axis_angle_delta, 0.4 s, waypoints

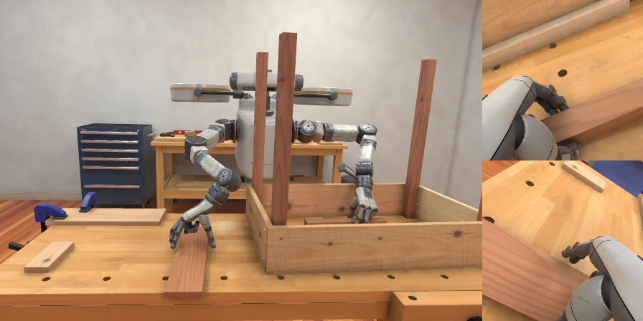R 577 -273 25, 18 -1 -98, 0 -100 1, 96, tips 16 -12 123, 24 106 124, 6 107 125, -10 40 66, -21 39 60. L 401 291 22, 2 -34 -94, -100 -6 0, 37, tips 15 -21 124, 23 -73 125, 6 -73 125, -10 -43 56, -22 -42 51. Camera 1483 -189 468, -98 6 -20, 5 100 3

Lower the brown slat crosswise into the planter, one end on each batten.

right position: 0.0 0.0 -1.3; thumb: 0.0 0.0 0.0; index: 0.0 0.0 0.0; middle: 0.0 0.0 0.0; ring: 0.0 0.0 0.0; little: 0.0 0.0 0.0
left position: 0.0 0.0 -0.1; rotation: -0.17 0.98 0.12 0.2; gripper: 9.6; thumb: 0.0 3.4 -0.2; index: 0.0 -3.3 -0.2; middle: 0.0 -3.3 0.0; ring: 0.0 0.2 1.0; little: 0.0 0.2 0.6
